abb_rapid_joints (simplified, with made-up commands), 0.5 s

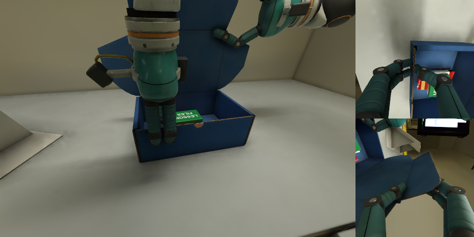R joints 95 78 -107 88 31 55 51, 540 -185 1082, 24 97 -8, -9 10 99, 38, tips 0 -28 145, 12 29 147, -12 26 146. L joints 131 21 -123 103 -71 41 91, 405 -27 893, 13 0 -99, 99 1 13, 0, tips 0 4 143, 12 -12 145, -12 -12 145. Torso joints 474. Base. Head -11 31. Camera 196 -18 1049, 84 -17 -52, -20 -98 0
T_ROB_R: MoveAbsJ [95.2,78.3,-107.3,88.3,31.1,55.0,50.9], v10, fine, tool0;
T_ROB_R: g_MoveTo 38.2;
T_ROB_R: Set_thumb [0.0,-27.8,145.2];
T_ROB_R: Set_index [11.5,29.1,146.8];
T_ROB_R: Set_middle [-11.5,26.0,146.5];
T_ROB_L: MoveAbsJ [130.7,21.5,-122.8,102.5,-70.6,40.5,91.3], v10, fine, tool0;
T_ROB_L: g_MoveTo 0.0;
T_ROB_L: Set_thumb [0.0,3.8,142.9];
T_ROB_L: Set_index [11.5,-12.4,145.4];
T_ROB_L: Set_middle [-11.5,-12.2,145.1];
Set_torso [474.2];
Set_base [0.0,0.0,0.0];
Set_head [-11.4,31.5];

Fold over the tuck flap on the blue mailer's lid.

T_ROB_R: MoveAbsJ [94.5,83.6,-103.8,94.6,19.6,46.3,28.7], v60, fine, tool0;
T_ROB_R: g_MoveTo 25.2;
T_ROB_R: Set_thumb [0.0,-20.8,144.2];
T_ROB_R: Set_index [11.5,22.1,145.8];
T_ROB_R: Set_middle [-11.5,21.0,145.5];
T_ROB_L: MoveAbsJ [130.9,21.5,-122.7,102.6,-70.5,40.6,91.3], v10, fine, tool0;
T_ROB_L: g_MoveTo 0.1;
T_ROB_L: Set_thumb [0.0,-6.2,137.9];
T_ROB_L: Set_index [11.5,-5.3,142.6];
T_ROB_L: Set_middle [-11.5,-4.1,142.6];
Set_base [-0.2,0.2,0.0];
Set_head [-11.3,31.5];
